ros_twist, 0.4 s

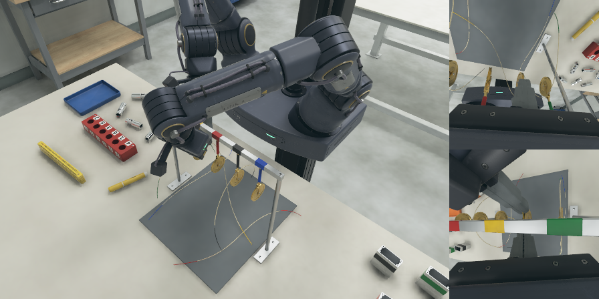R 445 43 1090, 29 34 -90, 5 -94 -34, 0. L 497 48 1088, -40 -22 -89, 26 -96 12, 0. Base. Camera 845 476 1654, -51 -47 -72, -68 73 0

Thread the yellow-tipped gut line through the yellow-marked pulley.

right_twist: {linear: {x: 0.000, y: 0.000, z: 0.000}, angular: {x: 0.00, y: 0.00, z: 0.00}}
right_gripper: {position: 0.020}
left_twist: {linear: {x: 0.000, y: 0.000, z: 0.000}, angular: {x: 0.00, y: 0.00, z: 0.00}}
left_gripper: {position: 0.000}
cmd_vel: {linear: {x: 0.000, y: 0.000}, angular: {z: 0.000}}
